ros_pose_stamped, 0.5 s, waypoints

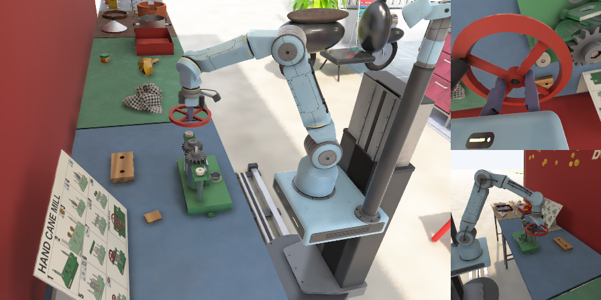R 508 -188 1014, 1 -1 -100, 8 100 -1, 32. Base. Camera 689 934 1650, -23 -79 -57, -97 24 5
pose: {position: {x: 0.5084, y: -0.1883, z: 1.0144}, orientation: {x: 0.040, y: 0.999, z: -0.005, w: 0.007}}
gripper: {position: 0.0321}
base: {forward: 0.0000, left: 0.0000, turn_left: 0.000}

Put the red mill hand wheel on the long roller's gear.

pose: {position: {x: 0.5097, y: -0.0701, z: 1.0360}, orientation: {x: -0.229, y: 0.973, z: -0.003, w: 0.008}}
gripper: {position: 0.0204}
base: {forward: 0.0000, left: 0.0002, turn_left: 0.000}
